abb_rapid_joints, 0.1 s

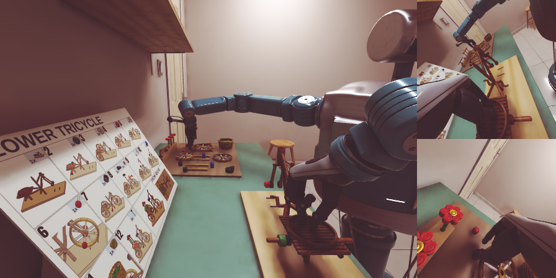R joints 80 100 -70 75 65 -104 122, 271 -751 835, 1 -1 -100, -85 -53 0, 6, tips 15 32 124, 16 63 125, 6 44 74. L joints 102 -1 -65 52 101 -85 -54, 579 -74 893, 0 0 -100, 29 96 0, 0, tips 15 -37 124, 16 -56 125, 6 -44 74. Torso joints 137. Base. Camera 923 10 1121, -69 -67 -25, -69 72 -1
T_ROB_R: MoveAbsJ [80.2,99.9,-70.0,75.2,64.8,-104.5,121.9], vmax, fine, tool0;
T_ROB_R: g_MoveTo 5.8;
T_ROB_R: Set_thumb [15.3,32.4,124.4];
T_ROB_R: Set_index [15.9,62.8,125.4];
T_ROB_R: Set_middle [6.4,43.7,74.2];
T_ROB_L: MoveAbsJ [102.5,-1.2,-64.9,52.3,100.7,-85.1,-54.2], vmax, fine, tool0;
T_ROB_L: g_MoveTo 0.0;
T_ROB_L: Set_thumb [14.9,-37.4,124.2];
T_ROB_L: Set_index [16.1,-56.0,124.9];
T_ROB_L: Set_middle [6.2,-43.5,74.3];
Set_torso [136.6];
Set_base [0.0,0.0,0.0];

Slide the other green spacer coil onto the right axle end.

T_ROB_R: MoveAbsJ [79.9,99.3,-70.5,74.5,64.8,-104.0,121.8], vmax, fine, tool0;
T_ROB_R: g_MoveTo 6.6;
T_ROB_R: Set_thumb [15.2,31.9,124.6];
T_ROB_R: Set_index [15.9,63.5,125.8];
T_ROB_R: Set_middle [6.3,43.7,73.6];
T_ROB_L: MoveAbsJ [102.6,-1.4,-65.0,52.0,100.6,-85.1,-54.2], vmax, fine, tool0;
T_ROB_L: Set_thumb [14.9,-37.0,124.3];
T_ROB_L: Set_index [16.0,-56.4,125.0];
T_ROB_L: Set_middle [6.2,-43.6,73.6];
Set_base [0.1,0.0,0.0];
